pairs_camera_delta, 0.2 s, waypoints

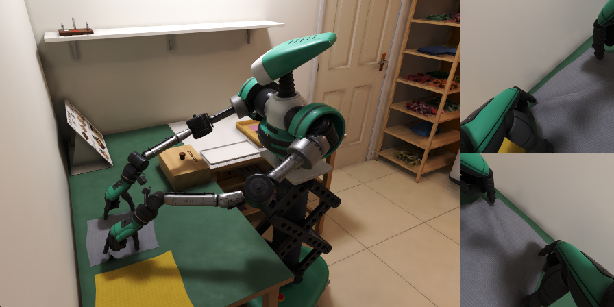R -435 232 1255, -1 88 47, -86 23 -46, 62, tips 15 -6 124, 15 99 125, 6 44 74, -10 40 66, -21 39 60. L -368 322 1086, -15 90 41, 93 -2 38, 59, tips 14 3 125, 15 -100 126, 6 -44 74, -10 -40 67, -21 -39 60. Base. Camera 815, 0 -88 -47

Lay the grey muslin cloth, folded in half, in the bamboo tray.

R: position x=+0 y=+0 z=+0 grip=-1 thumb thumb_x=+0 thumb_y=+0 thumb_z=+0 index index_x=+0 index_y=+0 index_z=+0 middle middle_x=+0 middle_y=+0 middle_z=+0 ring ring_x=+0 ring_y=+0 ring_z=+0 little little_x=+0 little_y=+0 little_z=+1 | L: position x=+6 y=+1 z=+4 rotation rx=+0.0 ry=-0.1 rz=+0.0 grip=+3 thumb thumb_x=+1 thumb_y=+4 thumb_z=-1 index index_x=+0 index_y=+0 index_z=+0 middle middle_x=+0 middle_y=+0 middle_z=+1 ring ring_x=+0 ring_y=+0 ring_z=+0 little little_x=+0 little_y=+0 little_z=+0 | base forward=+0 left=+0 turn_left=+0.0
